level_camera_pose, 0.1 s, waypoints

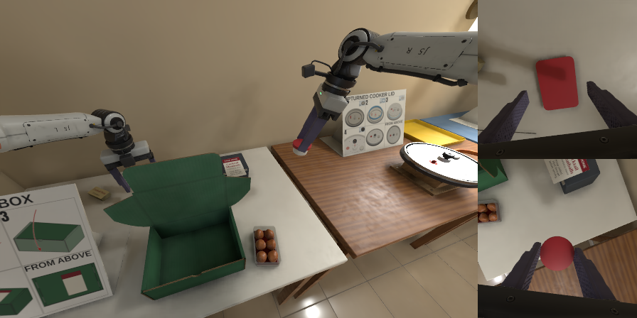R 206 291 431, -21 98 5, 25 0 97, 57. L -364 465 408, 0 100 0, 88 0 47, 102. Base. Head 3 40. Camera 529, 0 64 76, 100 0 0
R552573358479598505525500597057 L409616352500600500588500547102 B500500500 E500500

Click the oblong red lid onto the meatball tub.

R552573358479598505524500597047 L410624352 E499500
